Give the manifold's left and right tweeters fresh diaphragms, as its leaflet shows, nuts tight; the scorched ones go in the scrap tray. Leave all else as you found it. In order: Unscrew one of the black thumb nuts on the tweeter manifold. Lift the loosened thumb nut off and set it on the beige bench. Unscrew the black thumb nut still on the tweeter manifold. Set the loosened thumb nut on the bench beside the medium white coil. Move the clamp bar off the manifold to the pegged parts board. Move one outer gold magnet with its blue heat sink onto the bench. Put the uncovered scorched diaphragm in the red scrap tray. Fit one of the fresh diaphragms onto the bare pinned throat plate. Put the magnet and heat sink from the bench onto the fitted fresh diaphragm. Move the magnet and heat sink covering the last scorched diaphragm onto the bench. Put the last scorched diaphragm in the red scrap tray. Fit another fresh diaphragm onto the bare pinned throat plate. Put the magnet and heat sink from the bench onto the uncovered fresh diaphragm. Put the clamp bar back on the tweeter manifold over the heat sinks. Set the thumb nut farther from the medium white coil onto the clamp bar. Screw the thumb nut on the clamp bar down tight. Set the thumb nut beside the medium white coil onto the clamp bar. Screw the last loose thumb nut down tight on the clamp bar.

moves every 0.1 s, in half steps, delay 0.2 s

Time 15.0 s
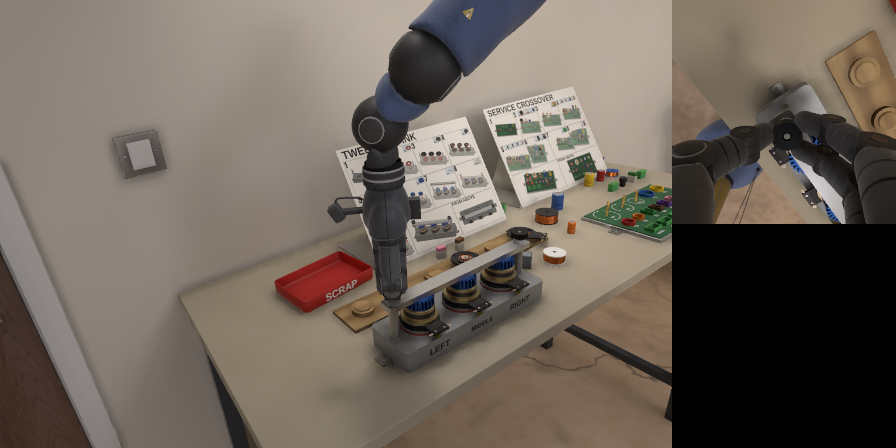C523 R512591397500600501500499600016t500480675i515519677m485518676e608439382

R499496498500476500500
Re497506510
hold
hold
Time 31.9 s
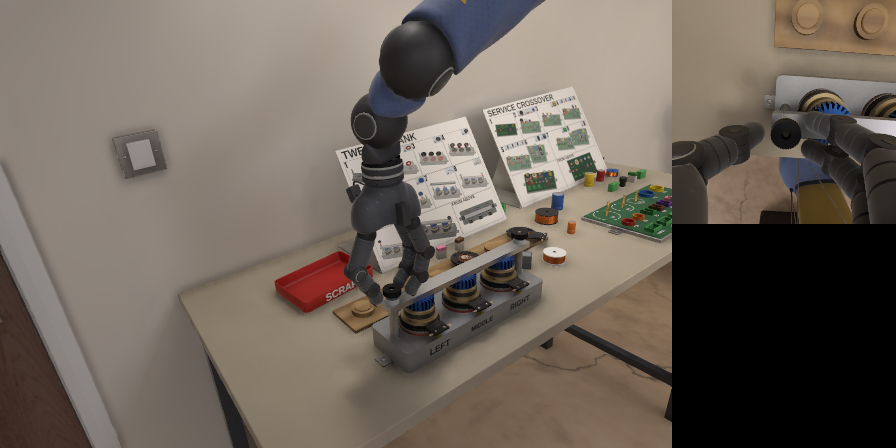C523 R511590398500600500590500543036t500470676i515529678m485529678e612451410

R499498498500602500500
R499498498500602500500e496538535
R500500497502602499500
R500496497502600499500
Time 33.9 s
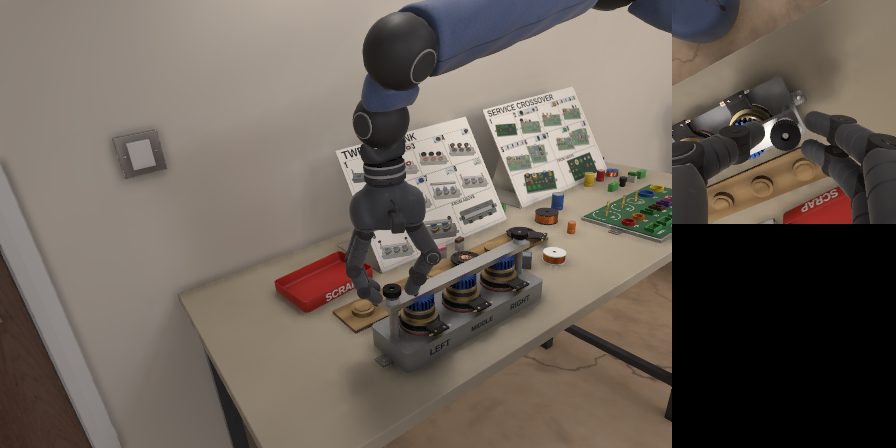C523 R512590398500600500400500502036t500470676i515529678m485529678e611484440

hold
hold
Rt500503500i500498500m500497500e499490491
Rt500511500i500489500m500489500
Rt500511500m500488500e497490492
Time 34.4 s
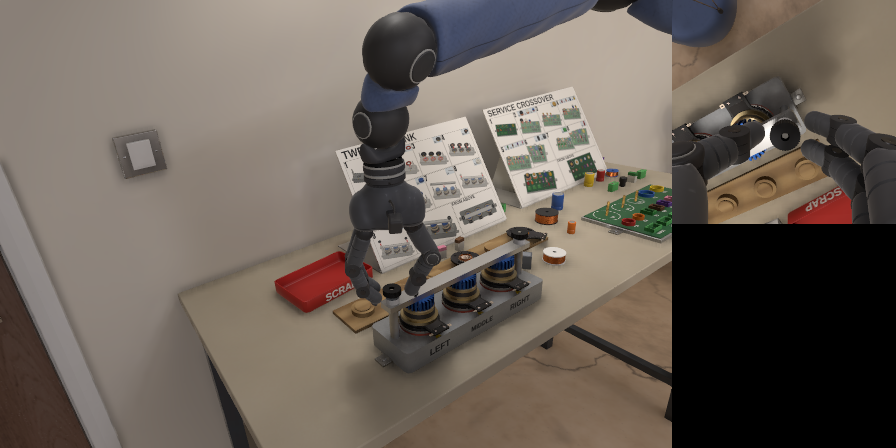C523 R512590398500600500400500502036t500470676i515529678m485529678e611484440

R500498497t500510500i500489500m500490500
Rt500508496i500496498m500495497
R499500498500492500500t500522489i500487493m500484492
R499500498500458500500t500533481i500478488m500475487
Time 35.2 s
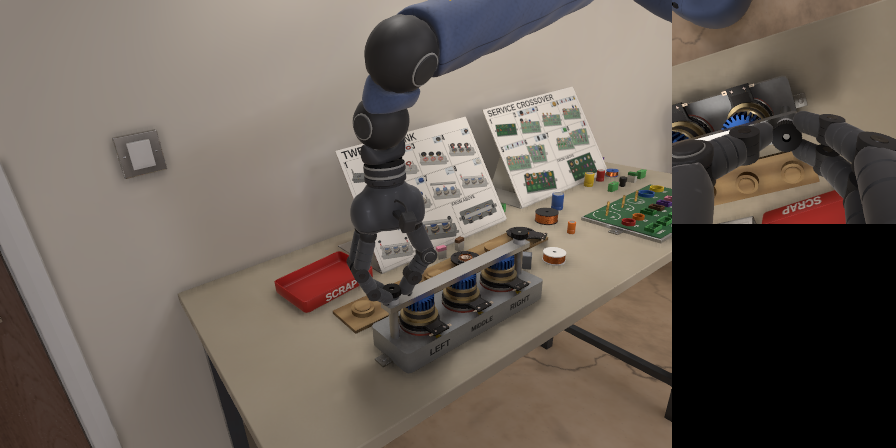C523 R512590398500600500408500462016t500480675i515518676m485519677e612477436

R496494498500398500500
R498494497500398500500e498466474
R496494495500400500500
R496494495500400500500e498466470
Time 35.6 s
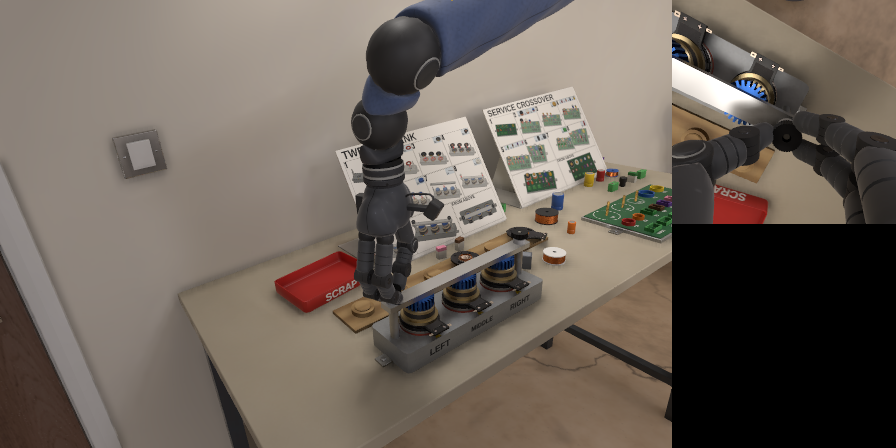C523 R512590398501600500459500409016t500480675i515518676m485519677e612470430

R498494494498400501500
R498494494498400501500e500466466
R498496494500398500500
R499494491501396502500
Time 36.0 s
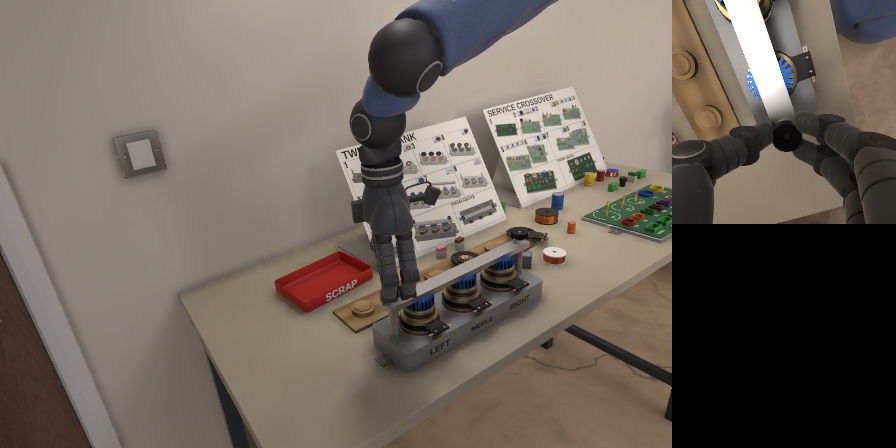C523 R511590399501600500533500406016t500480675i515517676m485519677e612462423

R500494493498396501500e497466462
R501496492498396501500
R501494492501396502500
R501494492500396500500e496470454
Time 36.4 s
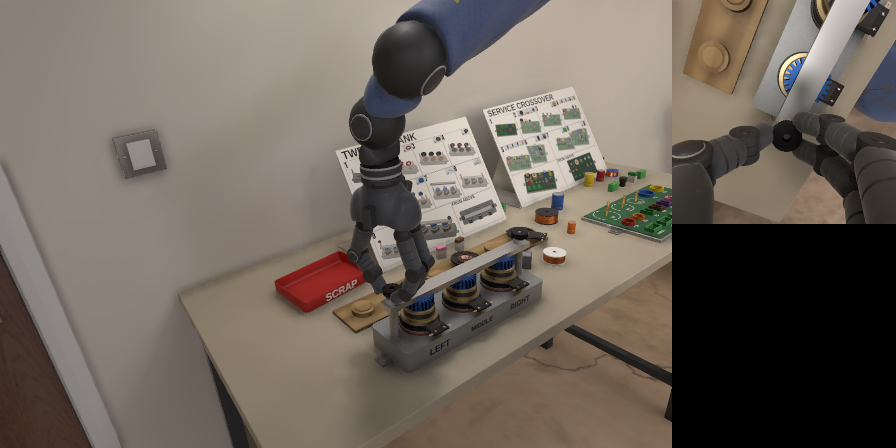C523 R511590399501600500586499448016t500480675i515517676m485519677e612456417

R503496493500394500500
R503494493498394501500
R504496495498396501500e493474453
R504496495500394500500
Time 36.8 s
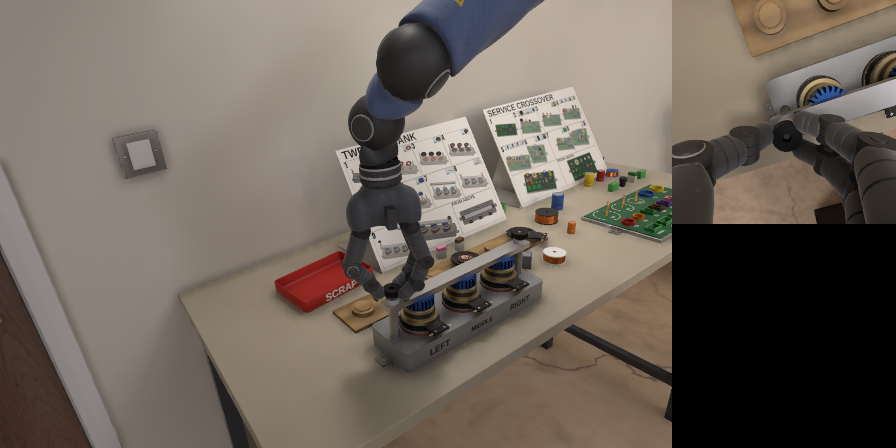C523 R511590398500600501597499525016t500480675i515518676m485519677e611449406

R504494495500392500500
R505496496498392501500
R505496496498390501500
R503494498498394501500e487484445
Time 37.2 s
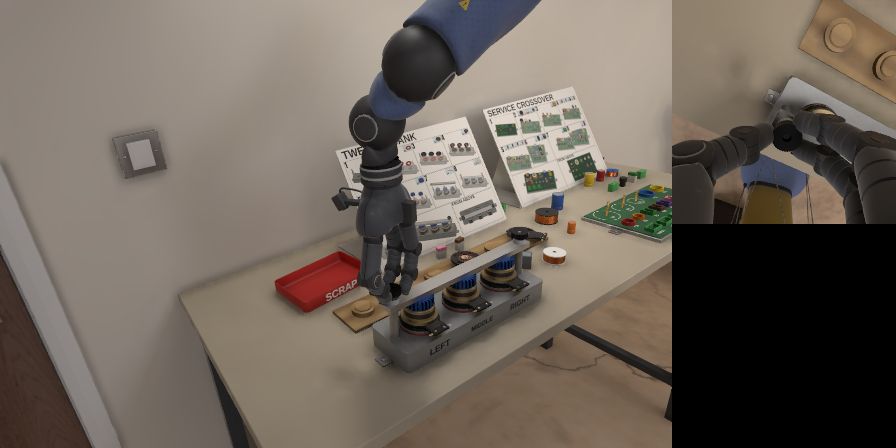C523 R511590397500600501540499592016t500480675i515518676m485519677e610441392

R503494498500400500500
R503496498500412500500e493496473
R502496499498448501500
hold
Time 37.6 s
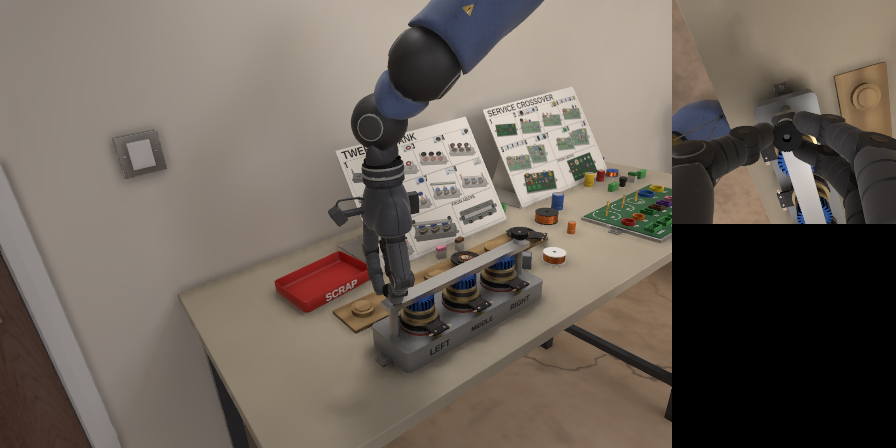C523 R511590397500600501471499596016t500480675i515518676m485519677e608438382

hold
Rt500531483i500480492m500474488
Rt500516493i500490496m500487495e497506512
Rt500499500i500500501m500499500e500508520
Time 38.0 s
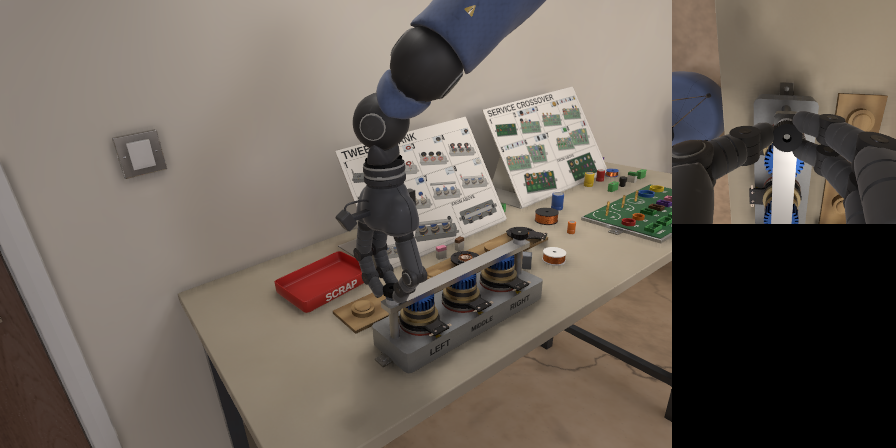C523 R512590397500600500450500587016t500480675i515518676m485520677e608438382

Rt500498500i500501500m500501500e500510524
R502496499500508500500t500498500i500503500m500503500e500510527
R500496497502544499500t500498500i500504500m500504500e501516539
R500498497502584499500t500497500i500504500m500504500
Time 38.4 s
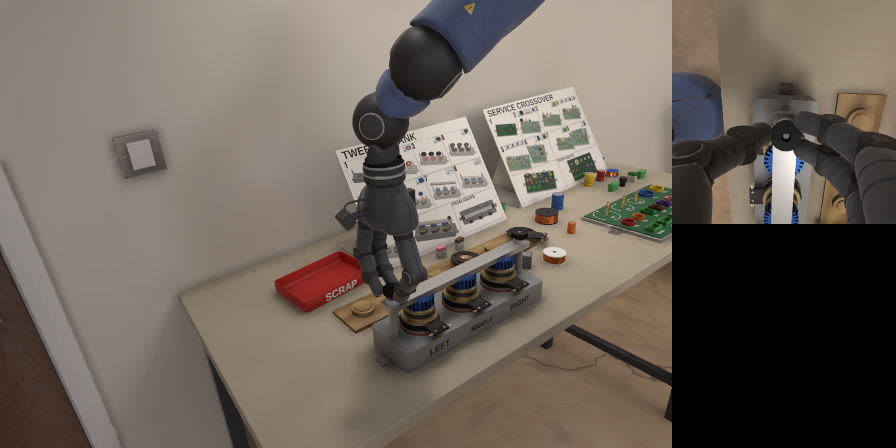C523 R512590398499600500452500588021t500477675i515520676m485522677e609439386

R500498497500602500500
R499498498500604500500i500502500m500502500e502526550
R498498497502604499500t500498501i500503501m500502501
R498498494502604499500t500497501i500504501m500502501
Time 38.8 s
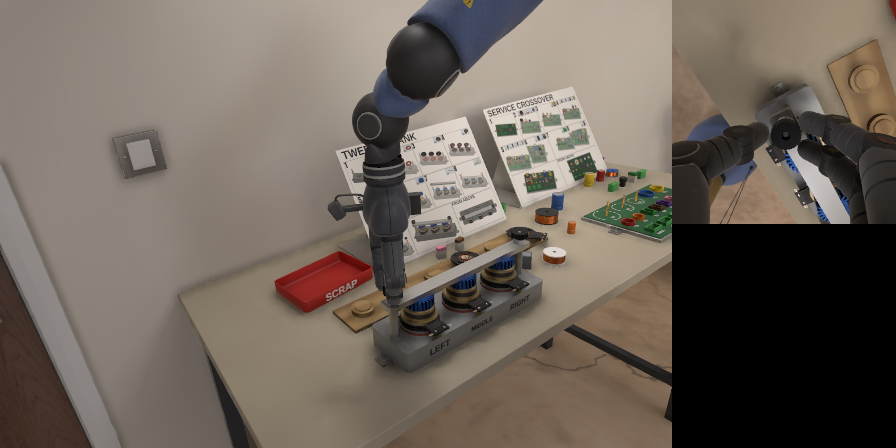C523 R512590398500600500521500598028t500474675i515524676m485525677e611443398

R498498497500606500500m500502501
R499498498500606500500i500503501m500502500
R500498500502604499500t500499500e495534541
R500498497502604499500
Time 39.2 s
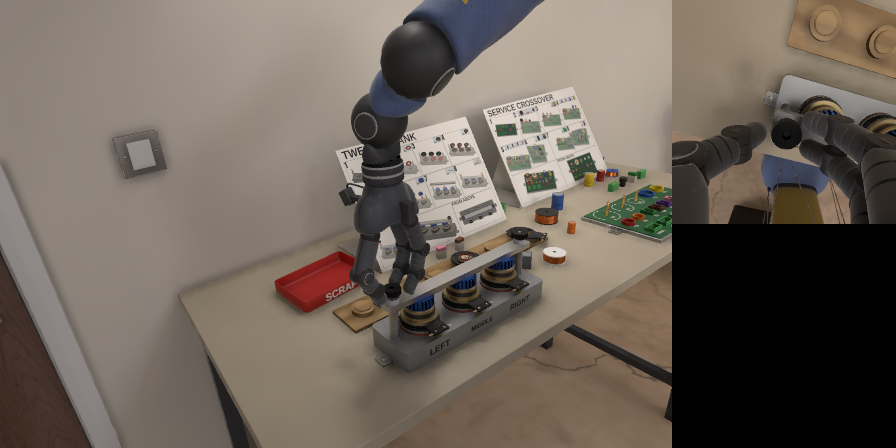C523 R511590398500600500580500560033t500471676i515527677m485527678e612448407

R499498496502604499500t500499500
R500500497502602499500e493538537
R500500500502600499500
R499498498502570499500
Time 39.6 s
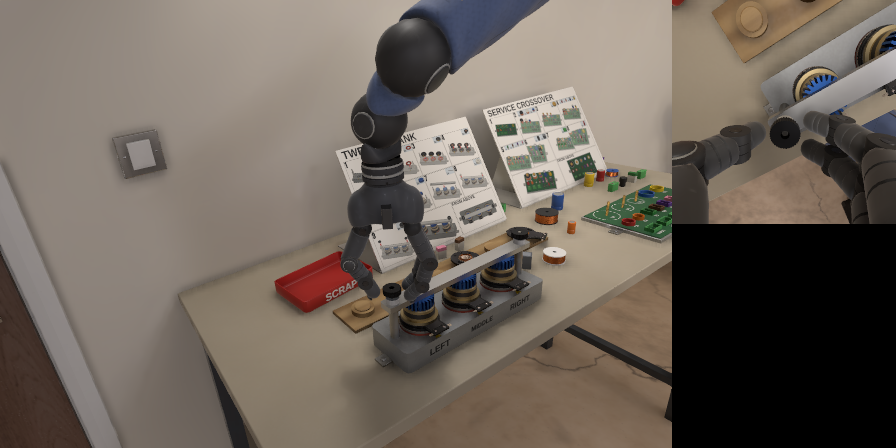C523 R511590398500600500599500485035t500470676i515528678m485528678e613456417

R500498497500528500500
R499496496500506500500
hold
Rt500501500i500499500m500498500
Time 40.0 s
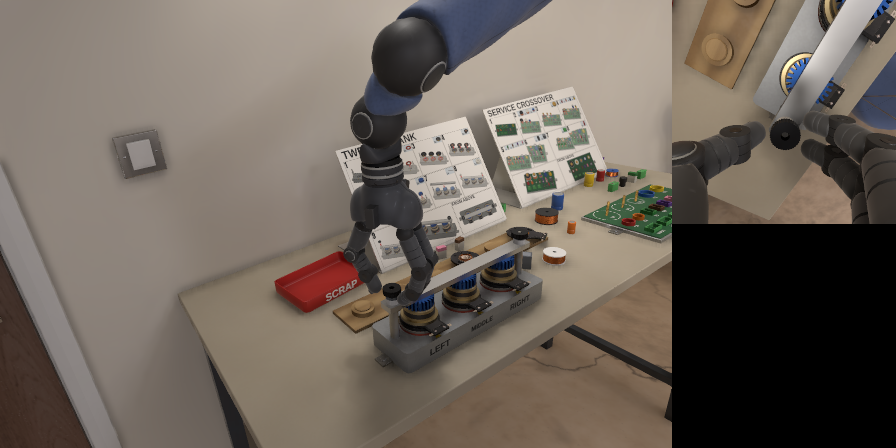C523 R511590398500600500584500446035t500470676i515528678m485528678e613461422

Rt500509500i500490500m500490500
Rt500511500i500488500m500488500
R500500497500498500500t500508500i500493500m500493500
Rt500510496i500493497m500493497
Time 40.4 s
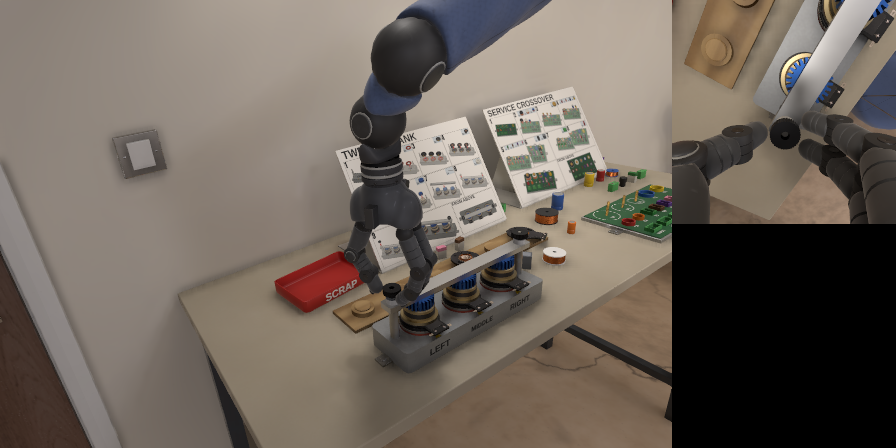C523 R511590398500600500584500446023t500476677i515521678m485521678e612461422

Rt500524488i500483492m500484492
R499498496500498500500t500535480i500474487m500475487
R499496496500468500500t500535481i500474488e496490484
R501496494500426500500t500536481i500473488m500473488
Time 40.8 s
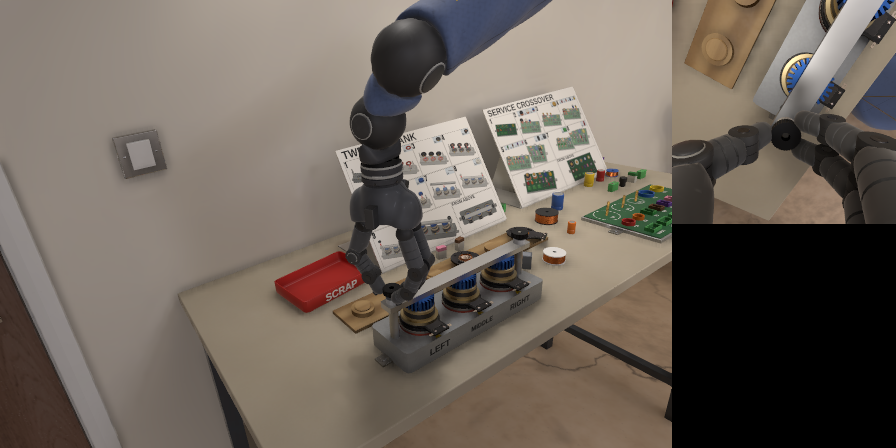C523 R511590398500600500585500447017t500479675i515519677m485518677e612461422

R500494493500402500500t500535481
R500496493500396500500e494468457
R503496493500396500500
R503496493498396501500
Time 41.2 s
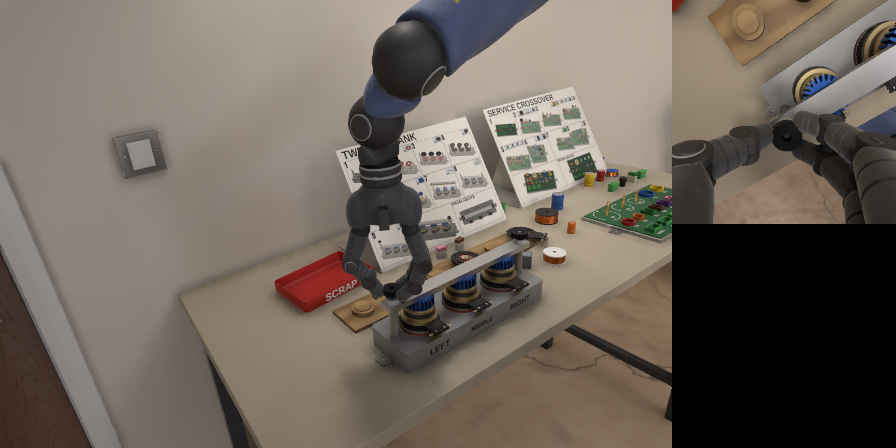C523 R511590398501600500599499510016t500480675i515518677m485519677e612454414

R504496495498394501500e498470457
R504496495500394503500
R504496495501396502500
R502496496500396500500
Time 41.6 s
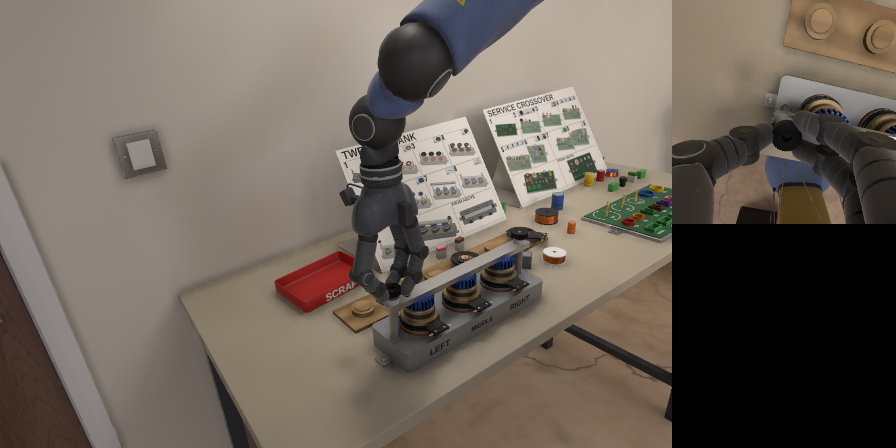C523 R511590398500600500570499572016t500480675i515518677m485519677e611449407

R502496496498394501500e491478450
R503496498498394501500
R502496499500396500500
R502496499499398498500
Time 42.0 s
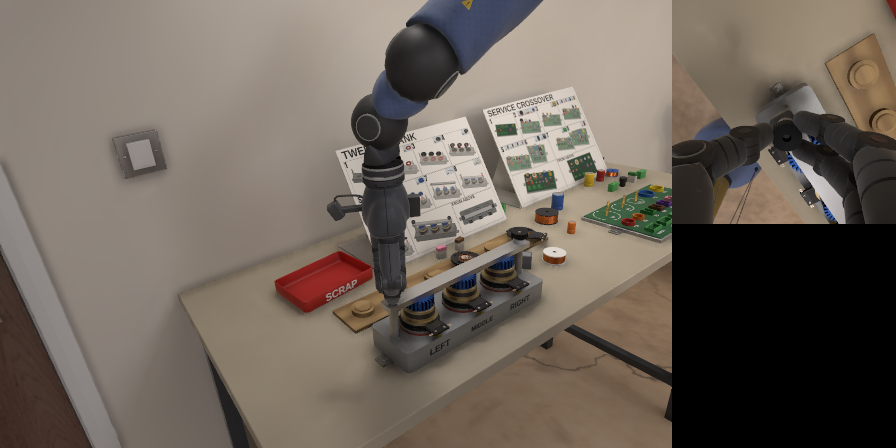C523 R511590397500600501497499600016t500480675i515518677m485519677e611442395

R502496499498428501500
R499496498498470501500
hold
Rt500530485i500478491m500476490
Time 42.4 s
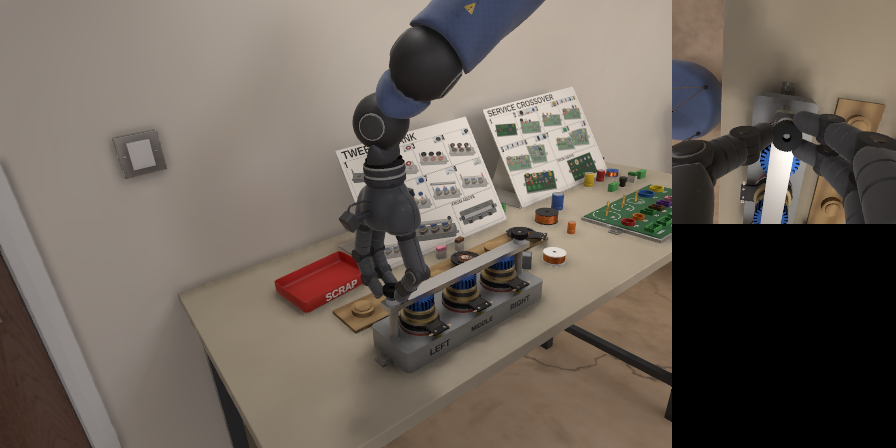C523 R512590397500600500439500579016t500480675i515518677m485519677e609439385

Rt500526488i500482493m500480492
Rt500512495i500491497m500491497
Rt500499500i500499500m500500501e498508514
Rt500499500i500501500m500502500e499510523
Rt500498500i500503500m500503500e500512524
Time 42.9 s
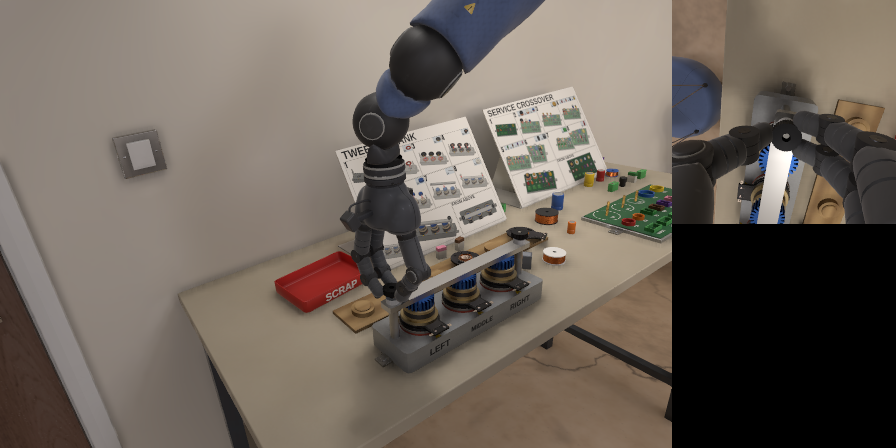C523 R512590398500600500439500579017t500479675i515518677m485519677e609439385

R500496497500532500500t500498499i500504499m500504499
R499492496500576500500t500495500i500508500m500506500
R500492497502600499500t500494501i500508501m500507501
R500496497502606499500t500496501m500505501
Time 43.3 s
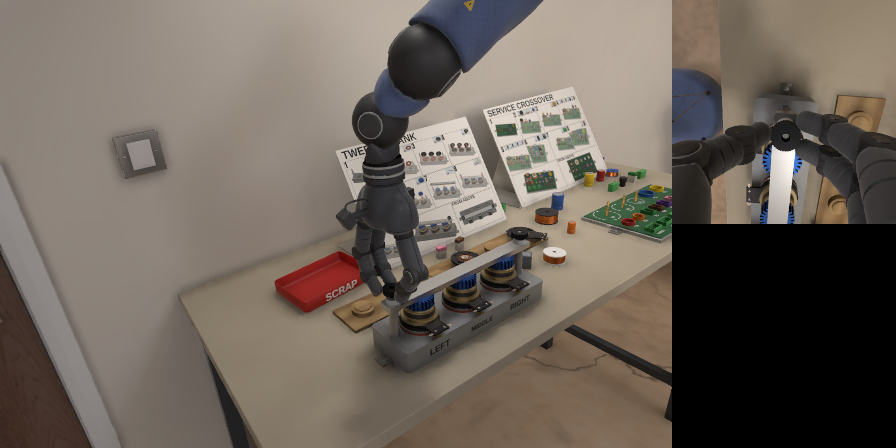C523 R511589397499600500463500593026t500474675i515523677m485524677e611441393

R498498497502604499500
R498498497500604500500
R498498497500606500500
R500498500502606499500e494534544
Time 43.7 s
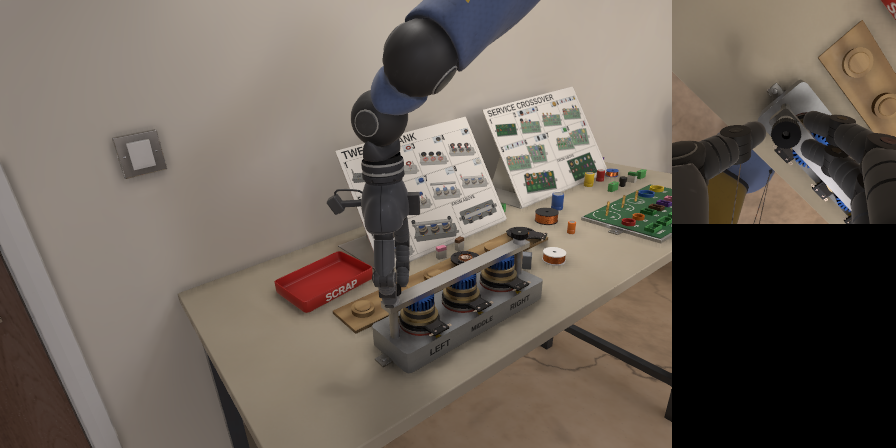C523 R511589397500600500541500591035t500471676i515528678m485528678e612447405

R500498497502606499500
R499498496502604499500
R499500498502604499500e494540539
R500500500502606499500
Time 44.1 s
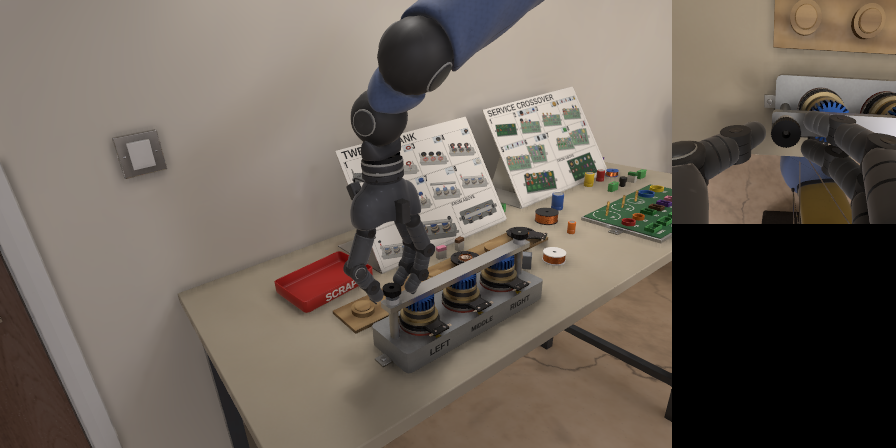C523 R511589397500600500594500533035t500471676i515528678m485528678e613454415

R499498498500604500500
R499498498500600500500e493536532
R500498497502574499500
R501498494502532499500
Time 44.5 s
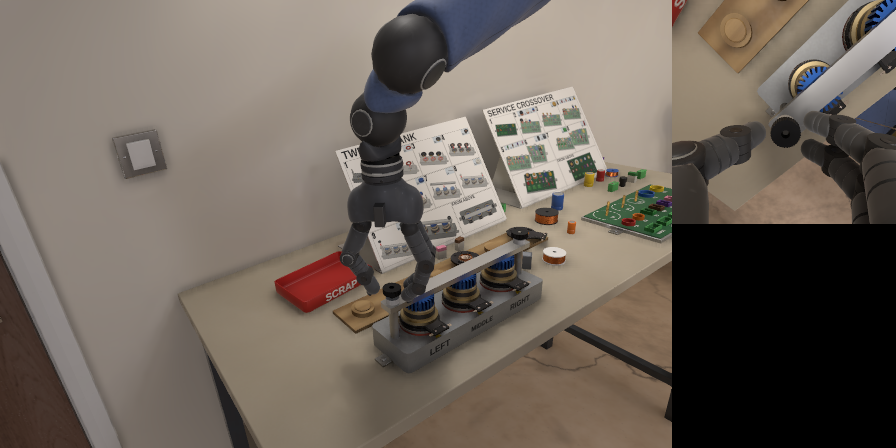C523 R511589398500600500590500456035t500471676i515528678m485528678e613462424

hold
hold
R499498498t500504500i500495500m500495500
Rt500511500i500488500m500488500
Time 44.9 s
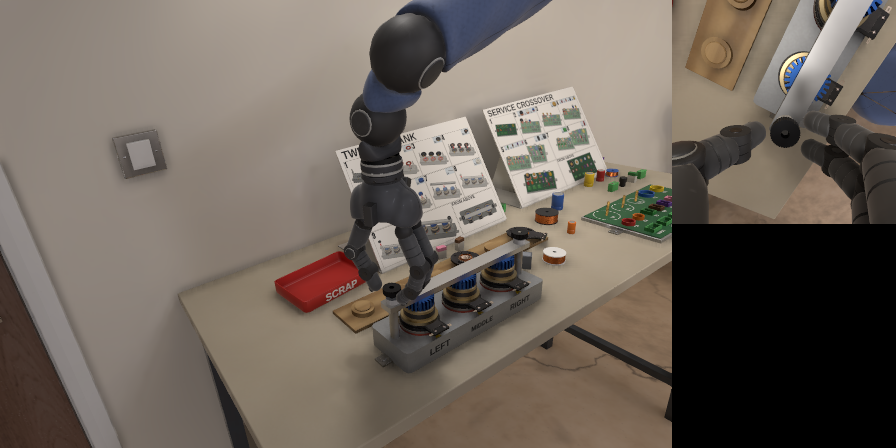C523 R511589398500600501582500443035t500471676i515528678m485528678e613463424

Rt500511500m500488500
Rt500502500i500499500m500498500
Rt500504497i500498498m500498498
R500498497500492500500t500510496i500493497m500494497
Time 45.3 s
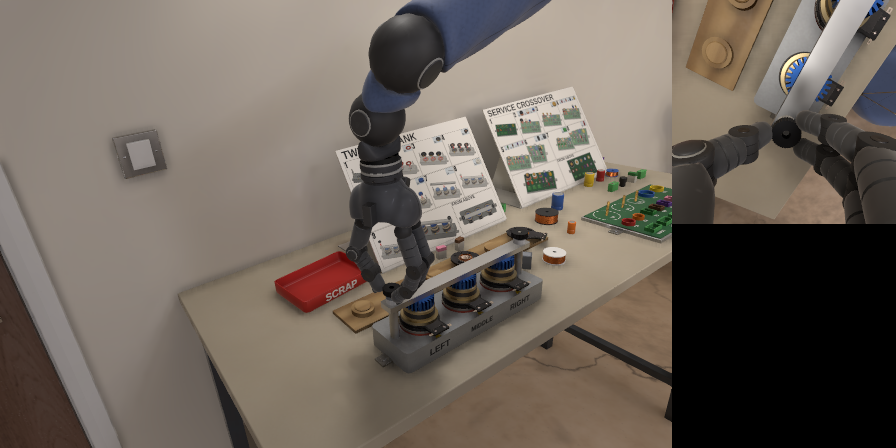C523 R511589398500600501583500444021t500477677i515521679m485521679e612463424

R499498496500456500500t500513495i500491497m500491497
R499496496500418500500m500492497
R501496494500400500500t500512496i500491497m500491497e496468464
R501496494500396500500i500490497
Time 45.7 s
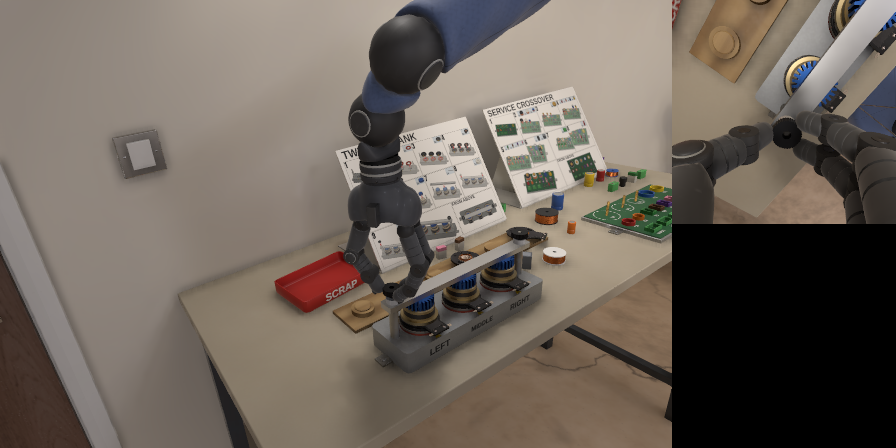C523 R511589398500600501593500464019t500479676i515520677m485520677e612462423

R501496494498394501500
R501496494498394501500e498470460
R502496496500396500500
R501496494500396500500
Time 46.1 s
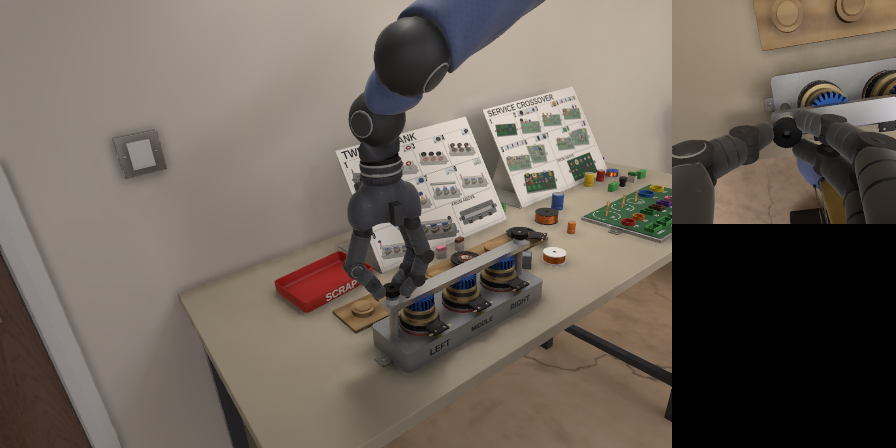C523 R511589398500600500591500542018t500479676i515520677m485520677e612454415

R502496496498396501500
R502498496498396501500e496474456
R500498497498396501500
R500496497498396501500
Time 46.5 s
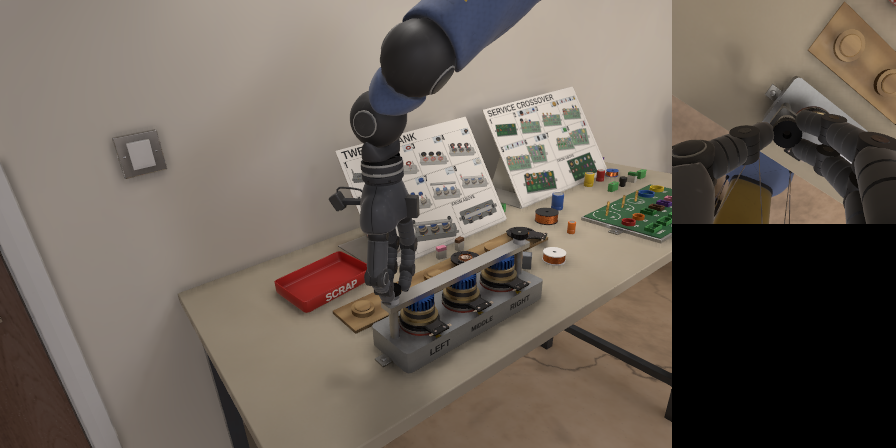C523 R511589397500600500533500594018t500479676i515520678m485520677e612447405

R500496497498396501500
R502496499500402500500
R500494497500440500500
R500492497500480500500e500502503
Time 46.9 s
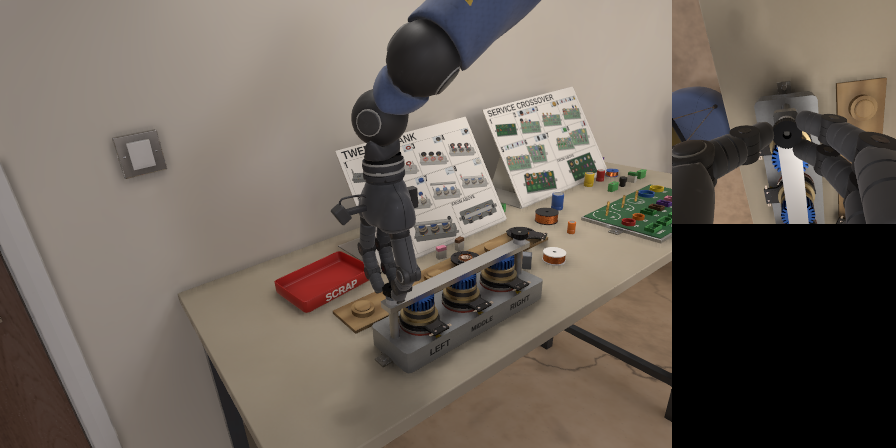C523 R512589397500600500456500590018t500479676i515520678m485520677e611441394

hold
hold
R499474496500518500500e511508532
R498452497501540502500e523506545
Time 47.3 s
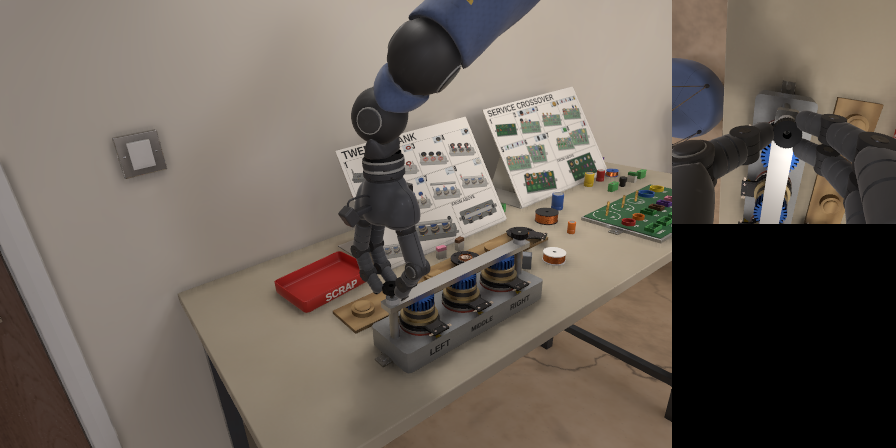C523 R512588398500600500441500581018t500479676i515520678m485520677e611440391

R492440499501568502500
R482442496500590500500
R465454493500600497500
R453470492500602497500
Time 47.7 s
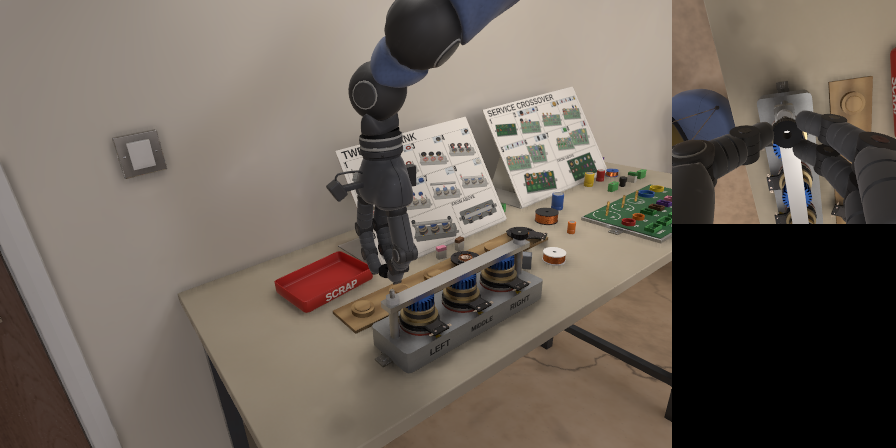C523 R510577397499600500485500599018t500479676i515520678m485520677e616440399

R441486491502602499500
R440502492502602499500
R443516489503602500500
R447526491503602500500
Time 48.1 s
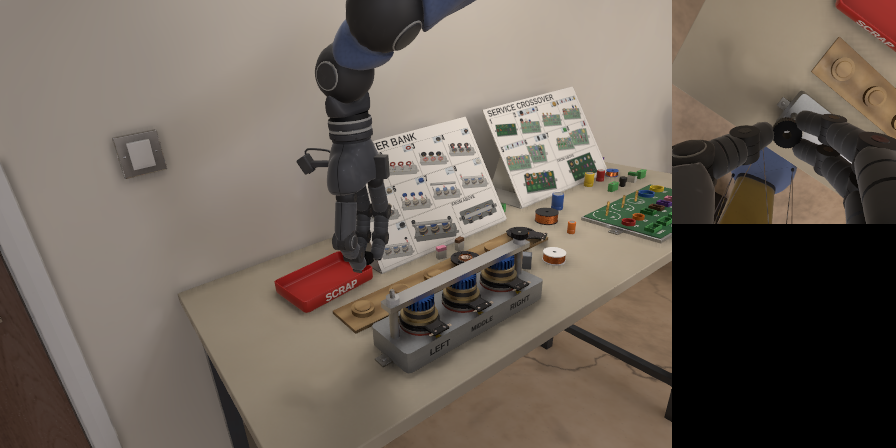C523 R500573396500600500551500586018t500479676i515520678m485520677e610447402

R455536493501602502500
R461544494501602502500
R468550493503600500500
R475554493502600499500e457574519
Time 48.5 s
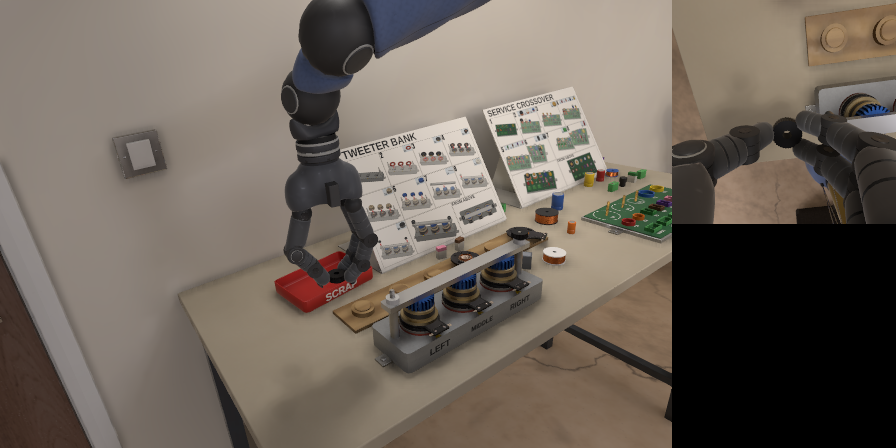C523 R489580395500600500597500525018t500479676i515520678m485520677e599461407

R481552494502594499500
R488546497503584500500e473558517
R490548497503586500500e477556516
R493554497501594502500e476568522
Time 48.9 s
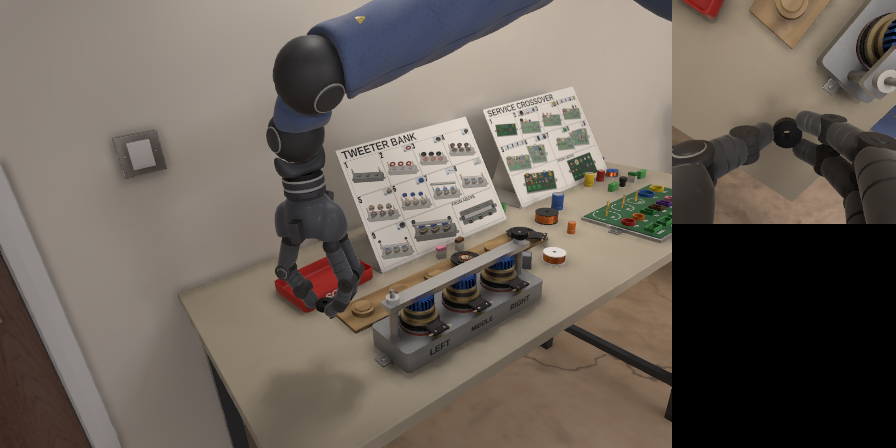C523 R483592395501600500589499453018t500479676i515520678m485520677e590477412

R493560497501600502500e478578528
R494560499500602500500e480580527
R496558498500598500500
R499560496502594499500
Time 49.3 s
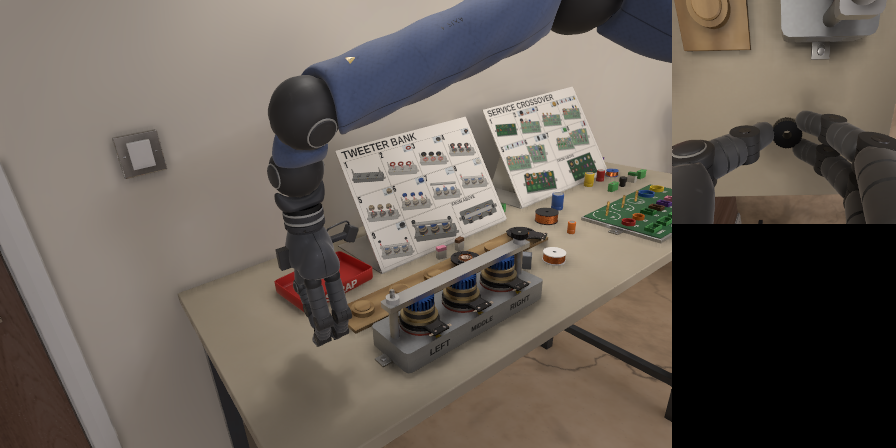C523 R481606395501600500526500403018t500479676i515520678m485520677e585494419

R500552497502572499500e487556512
R500542497501534502500e493518500
R503526498e495498494
hold
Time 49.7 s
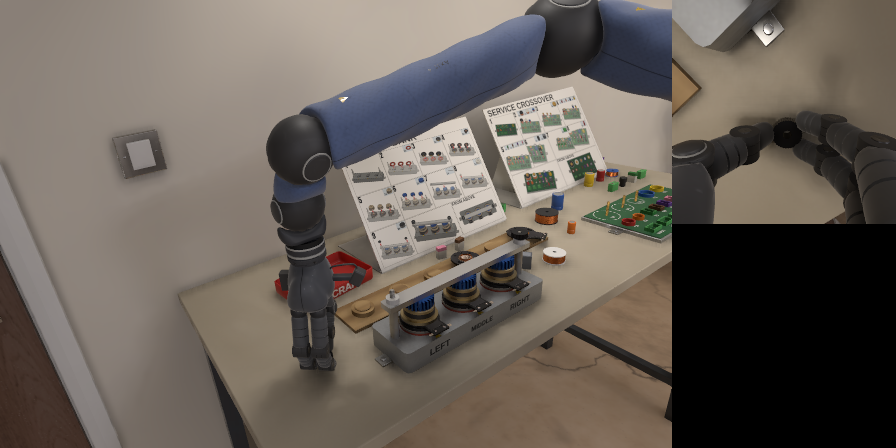C523 R481617395501600500476500403018t500479676i515520678m485520677e583505422

hold
hold
Rt500509497i500492497m500494498
R500502497t500503499i500497499m500498499
Rt500499500i500501500m500501500
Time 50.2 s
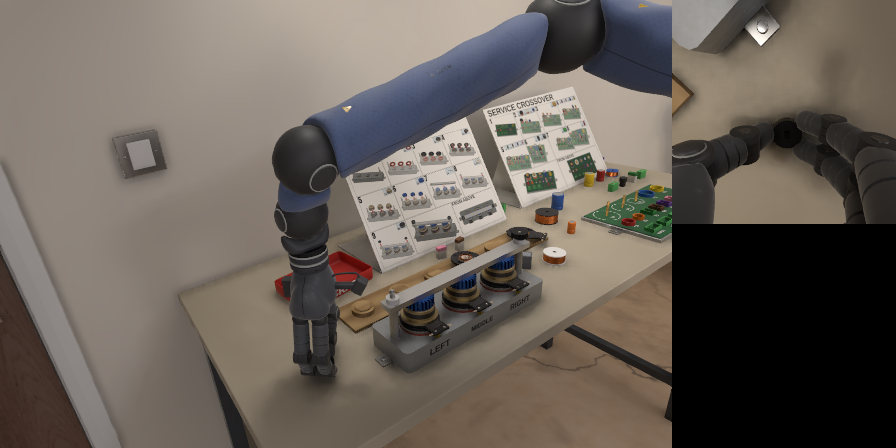C523 R481619394500600500475500403018t500479676i515521678m485520677e583504421

R500498497499500498500t500498500i500502500m500502500
R502476499499504498500t500496500i500503500m500503500e499486491
R504448499500512500500t500496500i500504500m500504500e507454485
R516412505501528502500t500489500i500510500m500510500e521438495
R534396513500540500500e538424502
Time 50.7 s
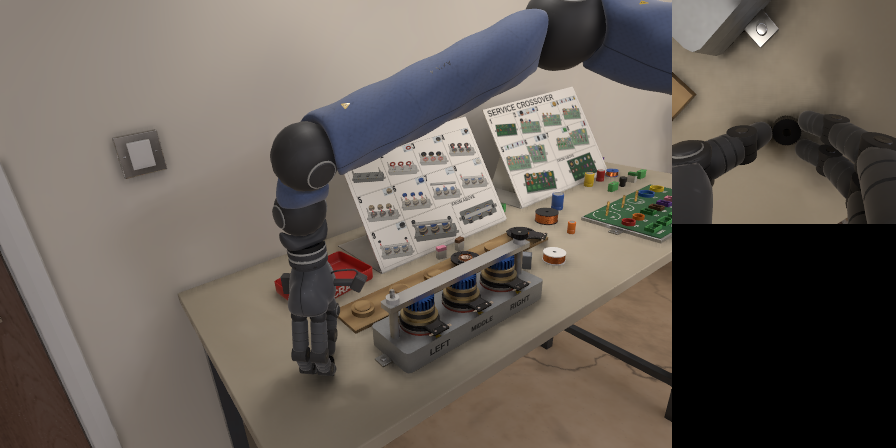C523 R481614395501600500471500404026t500475676i515524678m485524677e584498420

R555400525500546500500i500506500e555428522
R575412532500548500500e571426533
R590430539499548498500e581440547
R600446543499548498500e589458559
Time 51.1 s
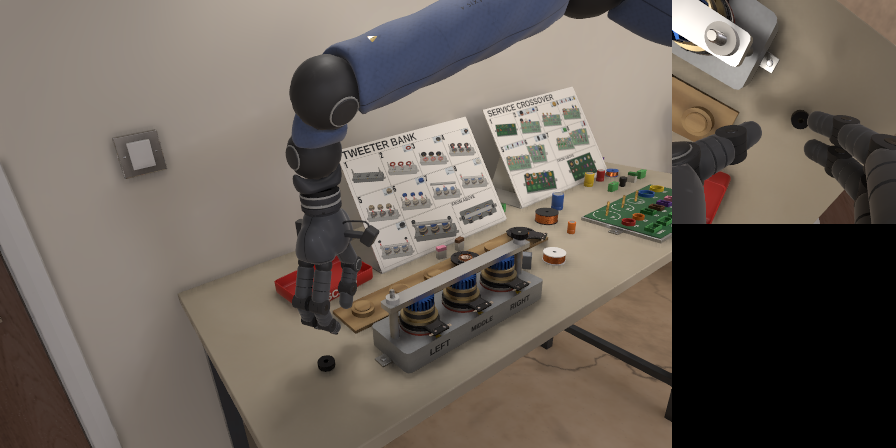C523 R490596398500600501445500417043t500466676i515532678m485532678e593485422

R606464547499548498500e594458555
R608474548499548498500e597468556
R612478545499548498500e597488563
R612484545498548497500e598502565
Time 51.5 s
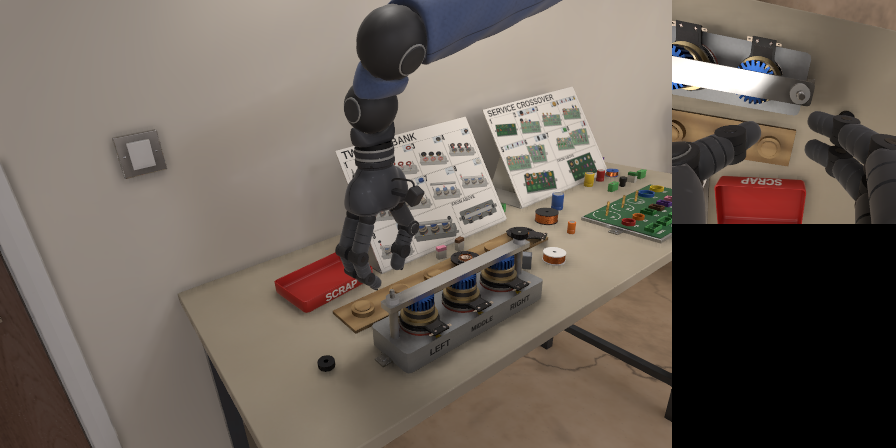C523 R512585409499600500418500442044t500466676i515532678m485532678e614473434

R611484548499548498500e602482545
R610484549500548497500e603472534
R610482546500548497500e604486538
R610486546499548498500e608504543
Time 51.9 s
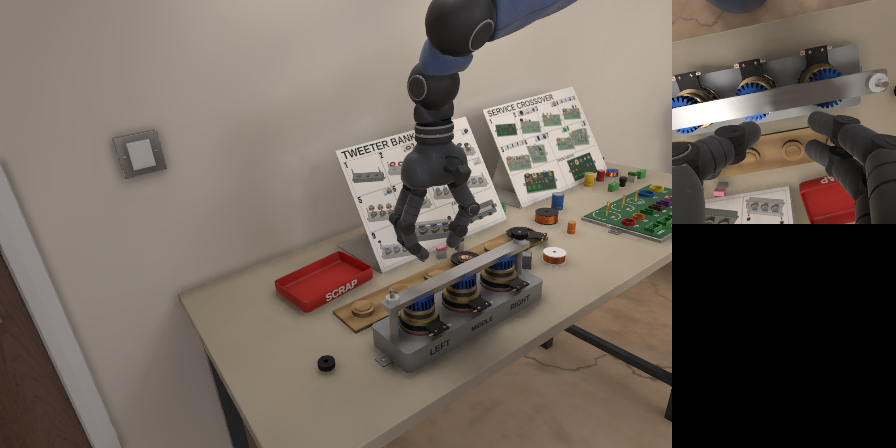C523 R537582420499600500403499476044t500466676i515532678m485532678e638469446

R610486546499548498500e611510541
R608486548500548497500e607508532
R599498542500544497500e597488511
R587514536500540497500e583494509
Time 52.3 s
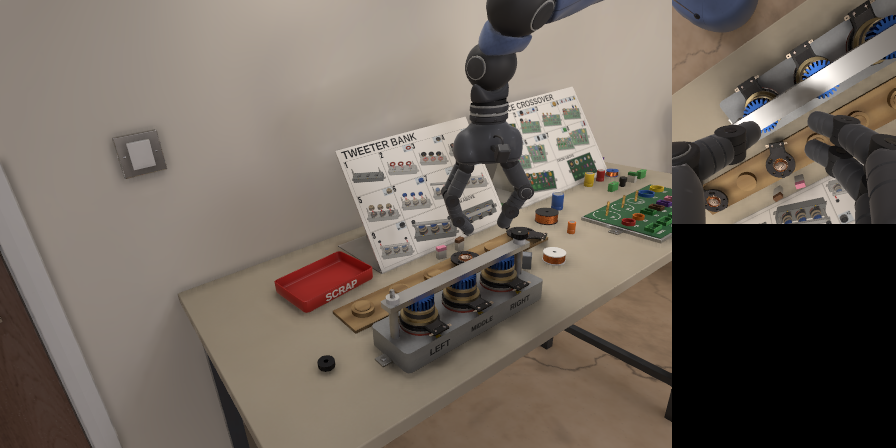C523 R561579430498600500401498512044t500466676i515532678m485532678e663467455

R558534522499532498500e550518518
R528552512499522498500
R510550503500512497500
R502534499
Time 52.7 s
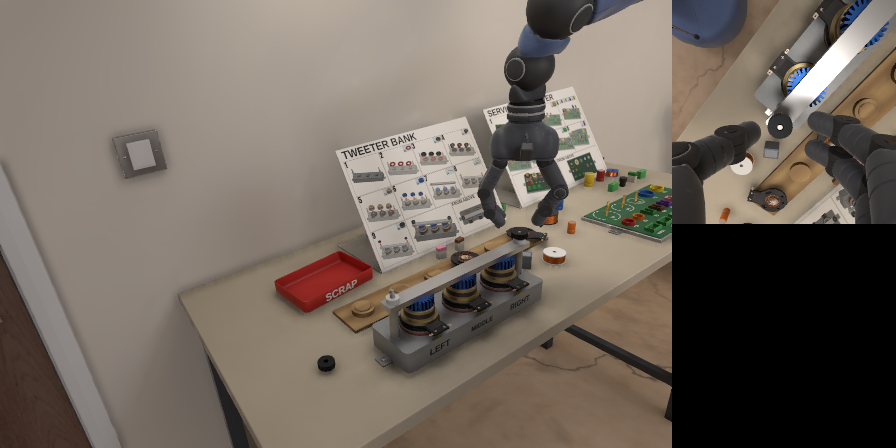C523 R577584437499600500408499539044t500466676i515532678m485532678e681467458

R501514494
hold
hold
R499498498
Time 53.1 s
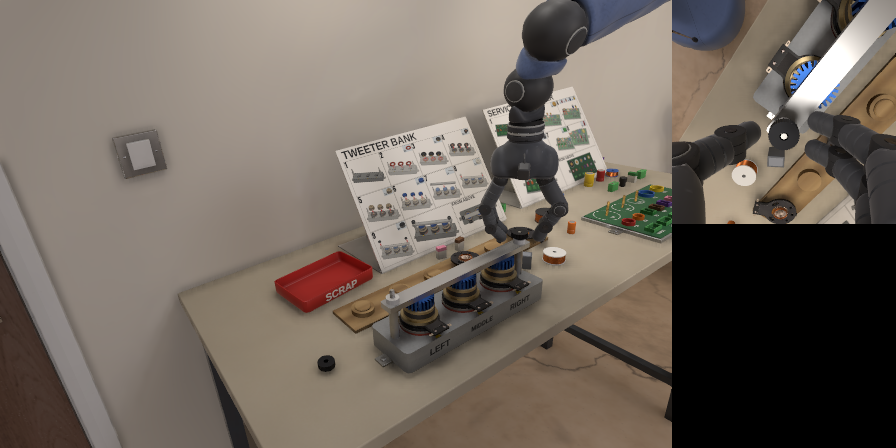C523 R578591438500600500409500542044t500466676i515532678m485532678e680472461

hold
hold
hold
hold
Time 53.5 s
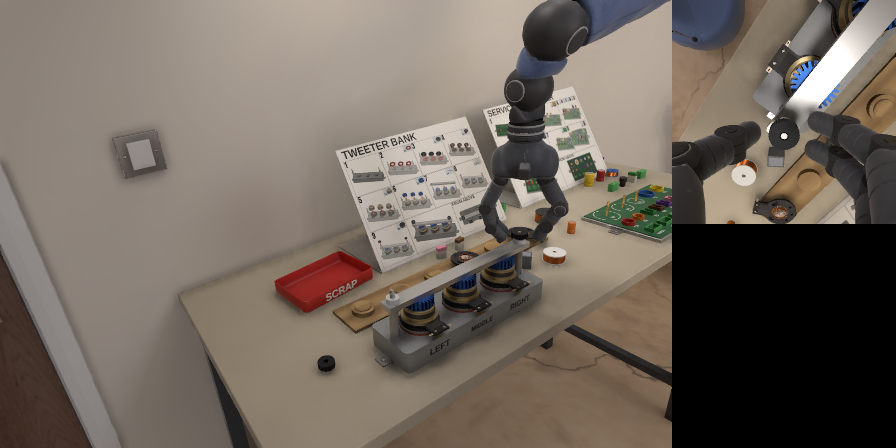C523 R578591438500600500409500542044t500466676i515532678m485532678e680472461

R498496497
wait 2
R500498497
R502498496t500507500i500492500m500493500
R504496495t500511500i500488500m500489500
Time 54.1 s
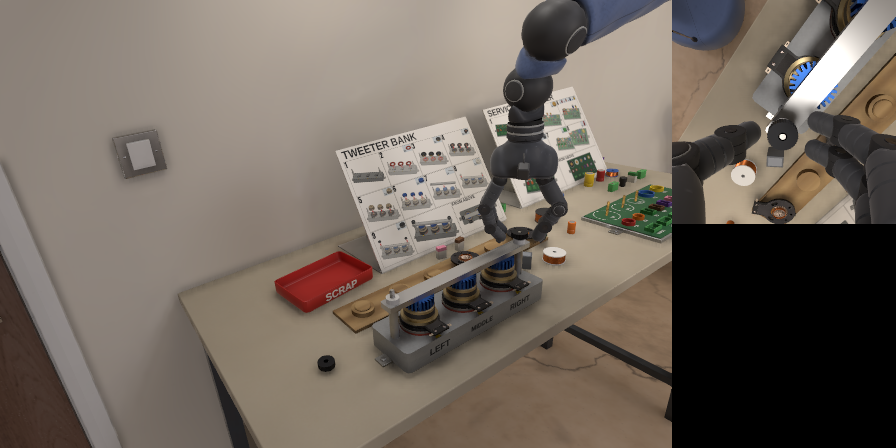C523 R577591438500600500409500542044t500466676i515532678m485532678e679472461

R504496495t500511500i500489500m500489500
Rt500511500i500489500m500489500
Rt500503499i500497499m500498499
R499498496500498500500t500514494i500489495m500490496
